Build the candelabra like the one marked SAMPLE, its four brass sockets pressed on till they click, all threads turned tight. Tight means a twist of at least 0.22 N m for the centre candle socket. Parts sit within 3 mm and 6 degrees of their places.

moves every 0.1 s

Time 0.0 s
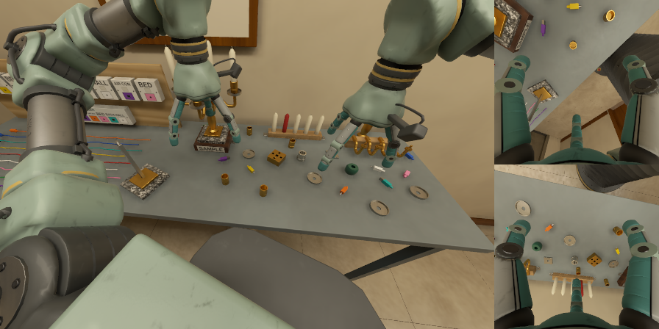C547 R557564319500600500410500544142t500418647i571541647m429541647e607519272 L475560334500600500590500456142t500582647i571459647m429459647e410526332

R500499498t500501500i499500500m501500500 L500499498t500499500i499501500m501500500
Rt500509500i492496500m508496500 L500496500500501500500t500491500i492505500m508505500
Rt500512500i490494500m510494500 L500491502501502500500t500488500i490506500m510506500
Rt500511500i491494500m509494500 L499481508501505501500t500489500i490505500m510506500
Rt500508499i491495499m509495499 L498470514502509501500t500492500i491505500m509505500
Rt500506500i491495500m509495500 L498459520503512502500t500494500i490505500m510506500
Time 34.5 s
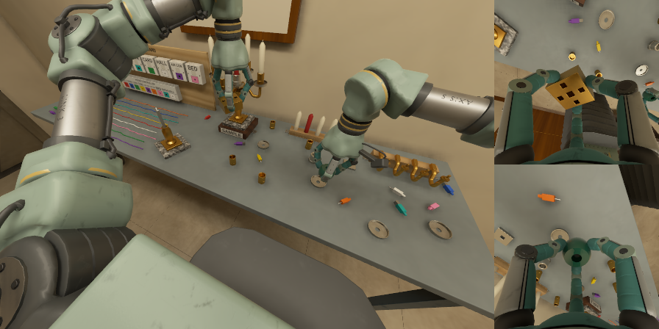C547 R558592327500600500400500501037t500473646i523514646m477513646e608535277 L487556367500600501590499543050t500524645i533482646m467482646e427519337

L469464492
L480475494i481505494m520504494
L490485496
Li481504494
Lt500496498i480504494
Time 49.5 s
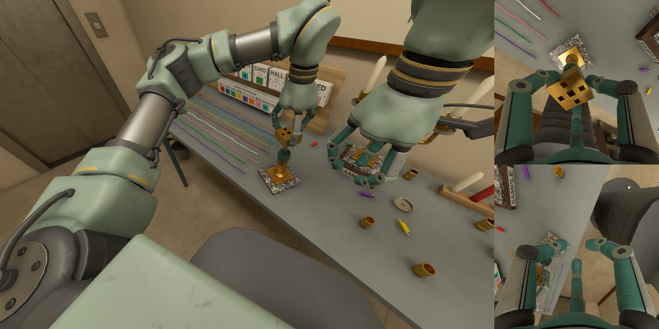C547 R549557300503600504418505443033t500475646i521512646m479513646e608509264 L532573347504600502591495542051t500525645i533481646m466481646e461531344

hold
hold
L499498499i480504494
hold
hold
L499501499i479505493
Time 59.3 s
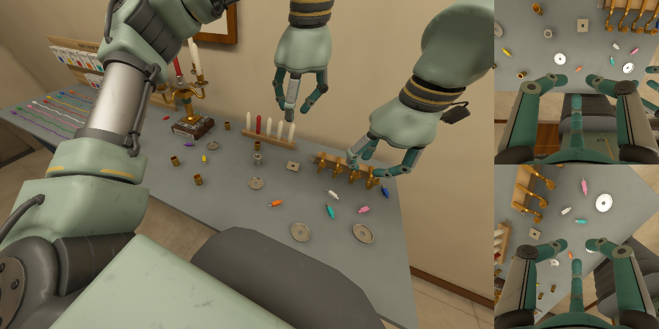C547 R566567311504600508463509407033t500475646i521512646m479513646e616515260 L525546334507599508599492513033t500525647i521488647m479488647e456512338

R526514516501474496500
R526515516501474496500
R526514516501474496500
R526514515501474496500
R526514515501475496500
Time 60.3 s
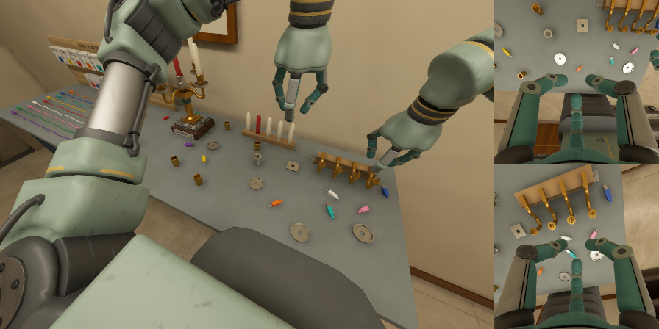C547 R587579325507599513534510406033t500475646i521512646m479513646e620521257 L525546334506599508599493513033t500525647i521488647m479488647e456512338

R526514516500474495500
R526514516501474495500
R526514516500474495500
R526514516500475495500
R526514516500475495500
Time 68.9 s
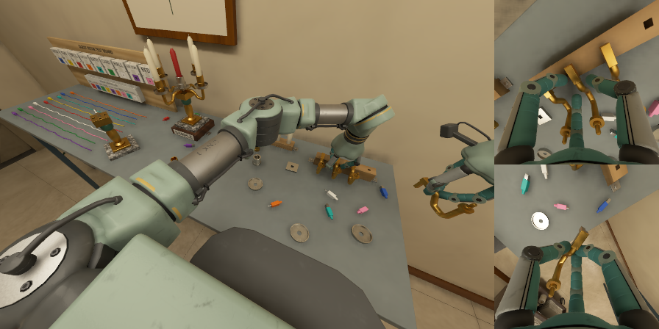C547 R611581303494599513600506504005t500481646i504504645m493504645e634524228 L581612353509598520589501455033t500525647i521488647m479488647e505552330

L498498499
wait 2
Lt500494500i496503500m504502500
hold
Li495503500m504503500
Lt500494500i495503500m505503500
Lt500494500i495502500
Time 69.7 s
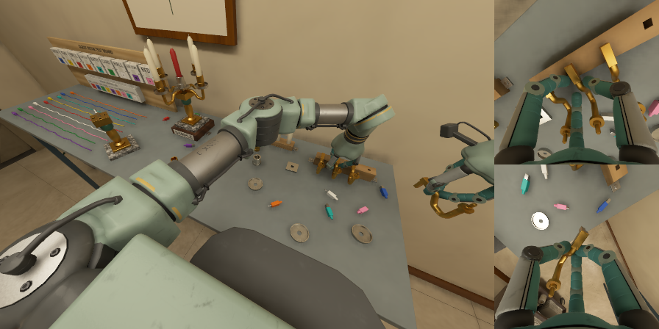C547 R611581303494599513600506504005t500481646i504504645m493504645e634524228 L581612354509598520589501455023t500519647i517490647m483491647e505552330

Lt500500499i495503500m505502500
Li494503500m505503500
Lt500502499i494503499m500500499
L498500499i493504499
Li493504499m498499500
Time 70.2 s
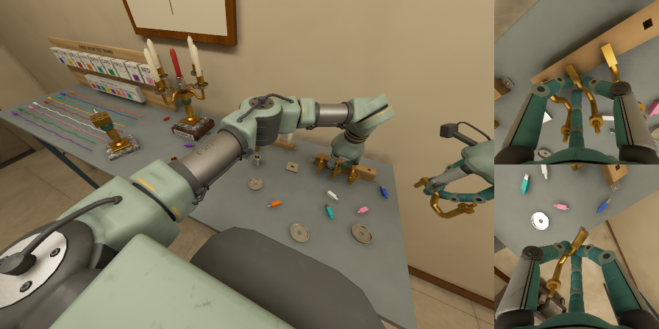C547 R611581303494599513600506504005t500481646i504504645m493504645e634524228 L581611354509598520589501455016t500519646i511493647m487492646e505552330

Lt500497499i494504497m505503498
Lt500488495i486509490m516510492
Lt500481490i478513482m524514484
Lt500479489i478514482m522513484
L498497499m520512485
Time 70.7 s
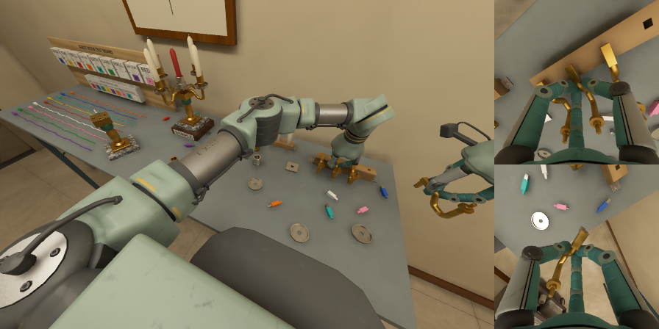C547 R611581303494599513600506504005t500481646i504504645m493504645e634524228 L581612354509598520589500455004t500517645i504495644m494496643e505552330

L498495499
L498490499
L498482499
L498471499500502500500
L497461499499504500500
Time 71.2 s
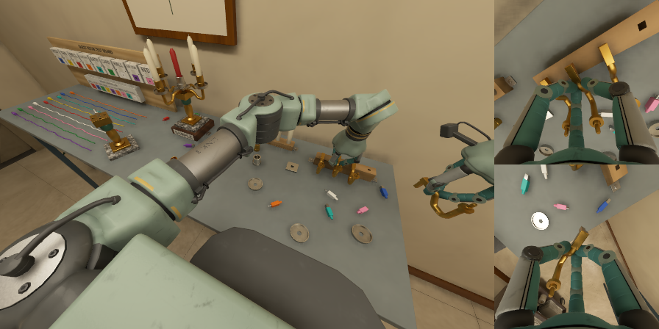C547 R611581303494599513600506504005t500481646i504504645m493504645e634524228 L581608353509598520589501455004t500516645i504495644m494495643e505549330

L493454496499508501500
L486452491498513502500
L475456483497516502500
L464463475497518502500
L454470468497519502500
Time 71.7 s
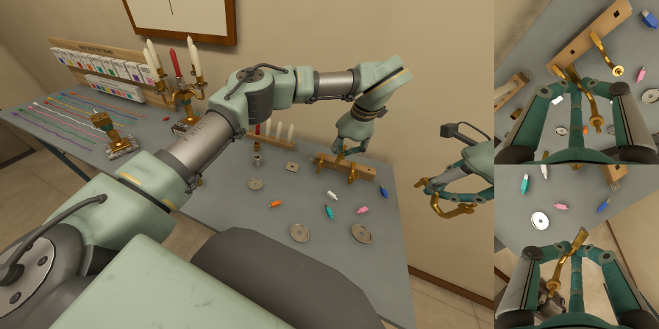C547 R611581303494599513600506504005t500481646i504504645m493504645e634524228 L575591349510598516581501441004t500516645i504495644m494495643e498537333

L448475464497520502500e453485521
L447478463497519502500e454491519
L449481464497519502500e458491515
L456484469497516502500e465493511
L466487476497512501500
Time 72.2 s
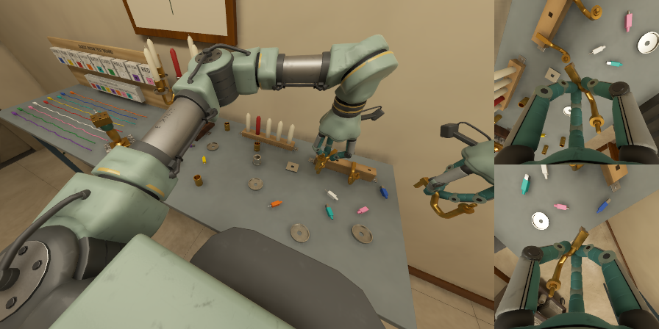C547 R611581303494599513600506504005t500481646i504504645m493504645e634524228 L557583336512599510563500422004t500516645i504495644m494495643e480532341

L477491484498508501500
hold
hold
hold
hold
hold
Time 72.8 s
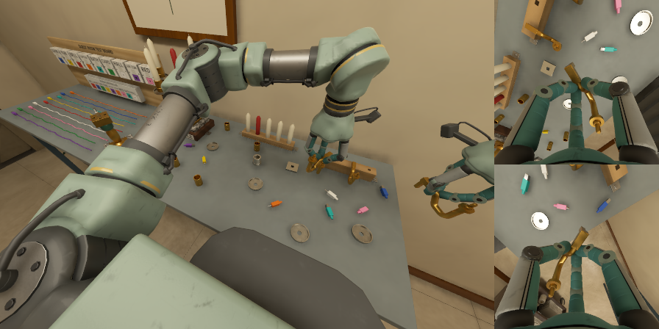C547 R611581303494599513600506504005t500481646i504504645m493504645e634524228 L551581332511599507557499418004t500516645i504495644m494495643e476531342

B500505505
B500515513
B500526523
B500536532
B500545541
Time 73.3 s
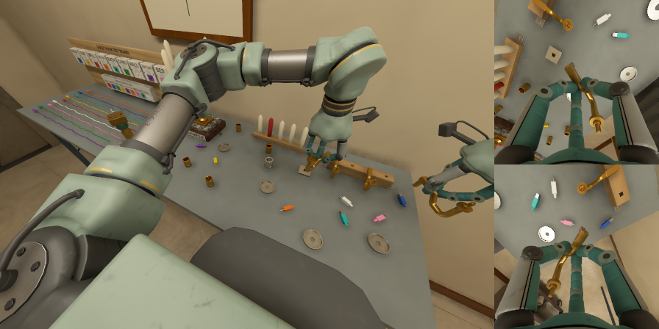C547 R609581304493599513600506504005t500481646i504504645m493504645e632524229 L550581333511599507557500418004t500516645i504495644m494495643e473531343

B499553548
B499559554
B498564558
B498567562
L498498498 B497569563
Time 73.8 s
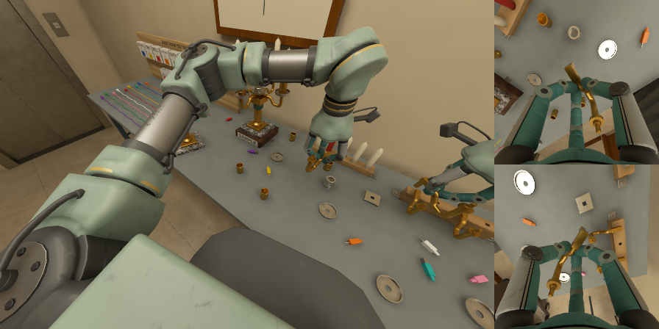C547 R610581303494599512600506504005t500481646i504504645m493504645e633524228 L550581332511599507557499418004t500516645i504495644m494495643e475531342

B497570564
B498568562
B498564559
B498559554
B499553548
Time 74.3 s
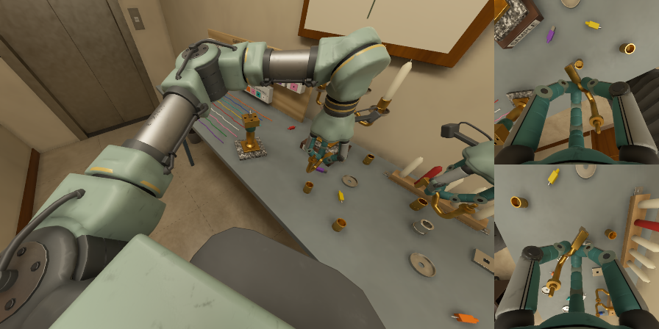C547 R611581302494599512600506504005t500481646i504504645m493504645e635524226 L551581331512599507557499418004t500516645i504495644m494495643e477531341

B500545541
B500536533
B500526524
B500516515
hold
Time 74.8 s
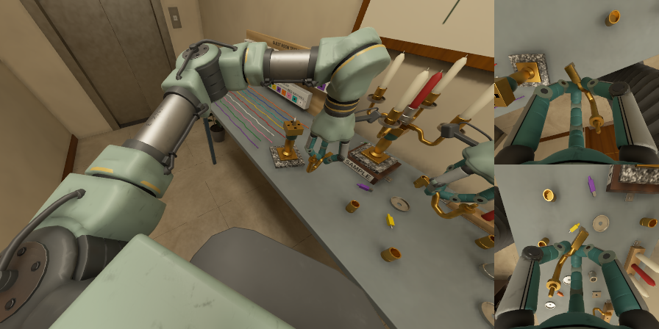C547 R611581302494599512600505504005t500481646i504504645m493504645e636524226 L552581331512599507557499418004t500516645i504495644m494495643e478531341

hold
hold
hold
hold
hold
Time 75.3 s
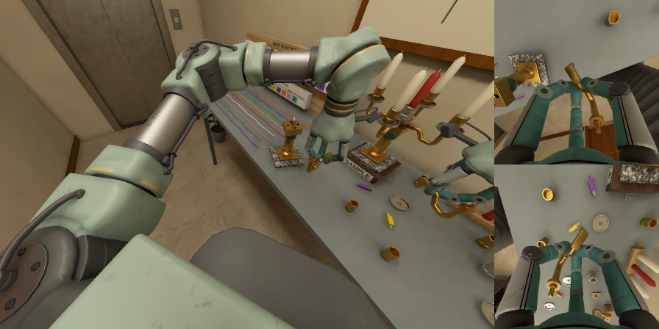C547 R611581303494599513600506504005t500481646i504504645m493504645e634524228 L551581332511599507557499418004t500516645i504495644m494495643e475531342

hold
hold
hold
L497495504500501500500
L493490510499503500500
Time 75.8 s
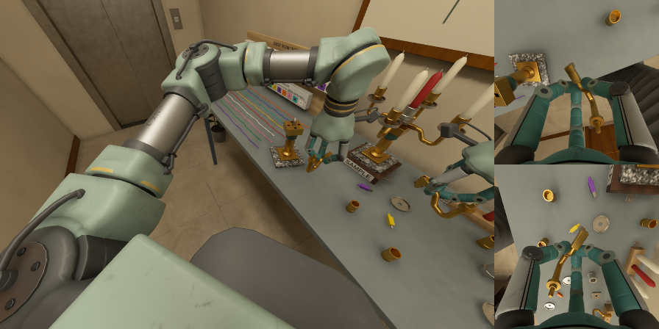C547 R611581303494599513600506504005t500481646i504504645m493504645e634524228 L551581332511599507557499418004t500516645i504495644m494495643e476531342

L487481521498507500500
L482474530497510501500
L478467539497513501500
L475464543496515501500
L474466547496515501500
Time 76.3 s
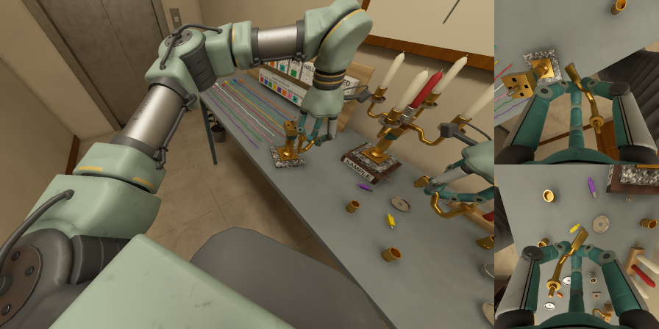C547 R611581303494599513600506504005t500481646i504504645m493504645e634524228 L545572344511599502545497411004t500516645i504495644m494495643e469525342

L472472549496516501500
L471485552496516500500
L471497553496516500500
L472508552497516499500
L474515547497514499500
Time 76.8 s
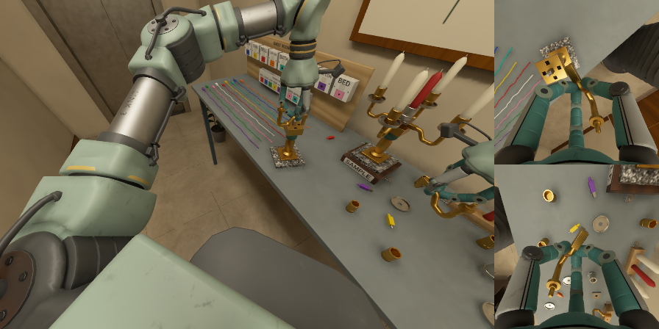C547 R611581303494599513600506504005t500481646i504504645m493504645e634524228 L535566364510599494525491404004t500516645i504495644m494495643e464521341

L479515537498511500500
L484512526498508500500
L490506514499505500500
hold
hold
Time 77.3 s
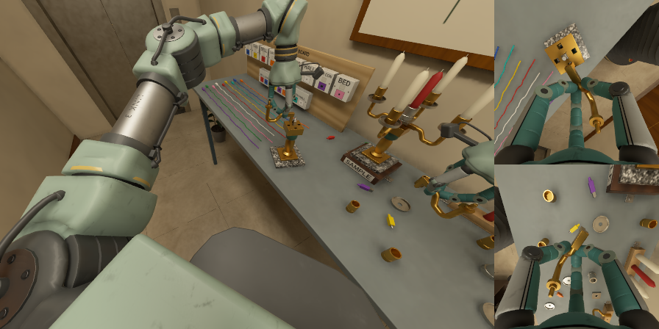C547 R611581303494599513600506504005t500481646i504504645m493504645e634524227 L529571374510599490514488402004t500516645i504495644m494495643e464524342

hold
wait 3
L499499498
L499500498
hold
hold
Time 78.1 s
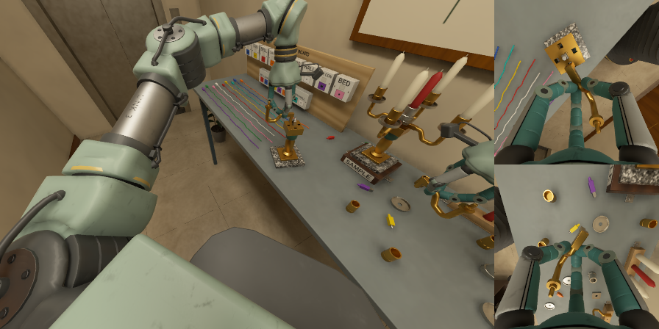C547 R611581303494599513600506504005t500481646i504504645m493504645e634524227 L529571375510599490514489402004t500516645i504495644m494495643e464524342

hold
L498500499
L498502499500500501500
L497506500
L497508500500501502500
L496509501
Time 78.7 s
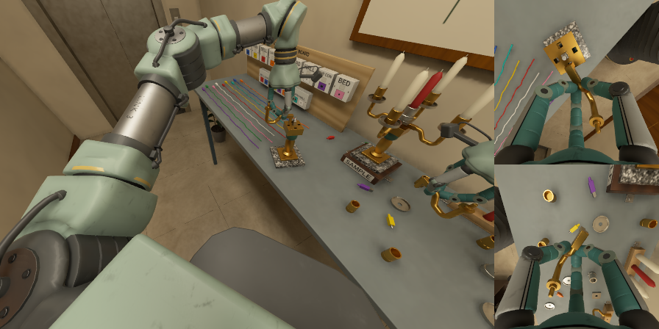C547 R611581303494599513600506504005t500481646i504504645m493504645e634524227 L529573375508599490514489402004t500516645i504495644m494495643e465525342

L497507501
L497506501
L497505500501500500500
L498504499502500500500
L498503498503500499500
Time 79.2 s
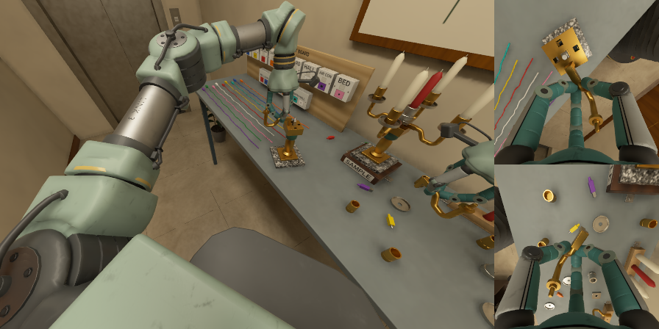C547 R611581303494599513600506504005t500481646i504504645m493504645e634524227 L528576376508599490514489402004t500516645i504495644m494495643e464526343

L498502497503500499500
L498502497503500498500
hold
hold
hold
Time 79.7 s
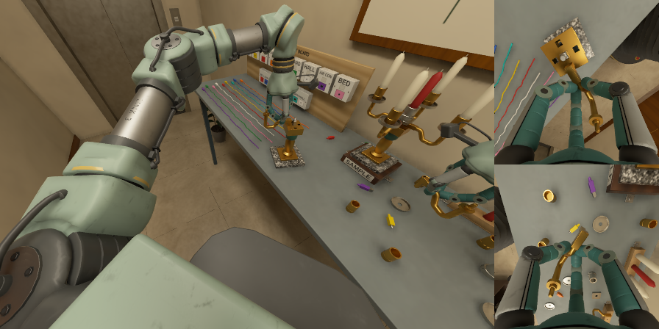C547 R611581303494599513600506504005t500481646i504504645m493504645e634524227 L528578375509599494514493401004t500516645i504495644m494495643e461527343

hold
L499500498501500500500
L499503498502500499500
L498507498503500499500
L498510498503500498500
L498510498
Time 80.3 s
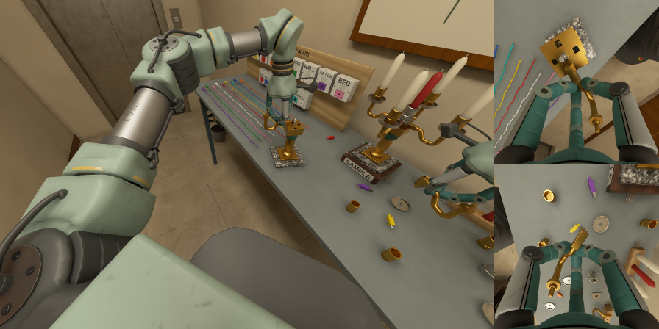C547 R611581303494599513600506504005t500481646i504504645m493504645e634524227 L528579375510599497513495401004t500516645i504495644m494495643e460528344

L498508498
L499505498
hold
hold
hold
Lt500483491i484512487m516511488
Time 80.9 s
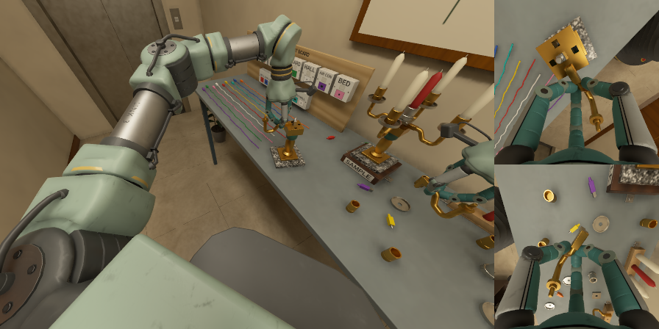C547 R611581303494599513600506504005t500481646i504504645m493504645e635524228 L528581375512599498513496401004t500516645i504495643m494495643e458530345

Lt500493496i497504496m504504496
Lt500504500i512495502m490495502
Lt500508501i518492503m485492503
Lt500509501
Li512495502m490495502
L498498499501500500500t500502501m496498501
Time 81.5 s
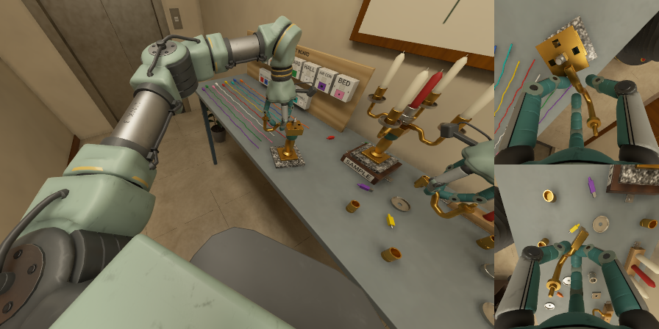C547 R611581303494599512600506504005t500481646i504504645m493504645e634524228 L528582375511599497514496401030t500526646i517489645m480488646e458530345

Li508497502
R496498502 Lt500499500
R490497507 L500498499i507498502
R480496517499499500500 L500494499
R467494528498498501500 L499487499i507498503
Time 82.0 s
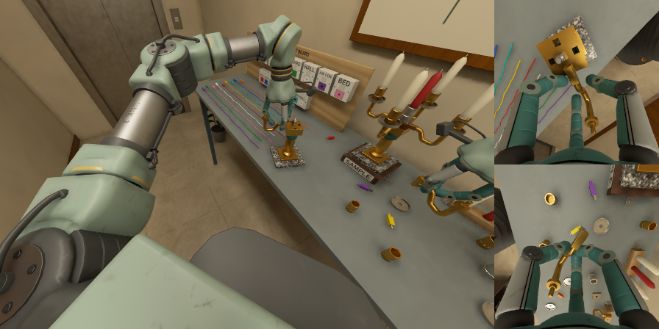C547 R609581305494599512600506504005t500481646i504504645m493504645e634523230 L528581375511599498514497401034t500525647i521488646m478487647e458530345

R456493538 L497476502500498500500i507498503
R448492545498498502500 L493464508500496500500i500500501
R444491548498498501500 L487457511500492500500i497501499
R443490549498498502500 L480455512501489501500i495501498
R442491549497498502500 L473462503501486501500i497501499e488483495
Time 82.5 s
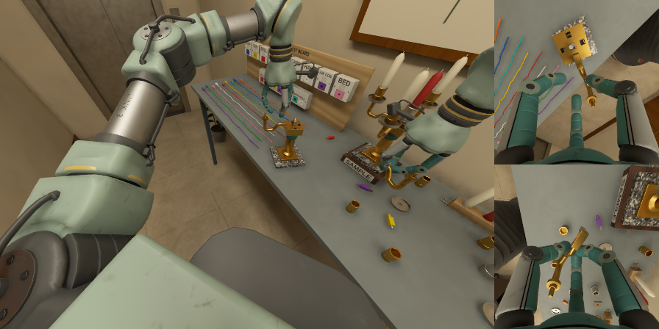C547 R590578322492599509599508507005t500481646i504504645m493504645e623519252 L525569378511599499520497402035t500525647i524487647m478487647e459522342

R443490549498498502500 L466472489501484501500
R442491549498497502500 L461484472501483501500
R442491549498497501500 L458492459502483501500
R442491549498498501500 L457497452502484500500
R443491549498498501500 L459498450502484500500
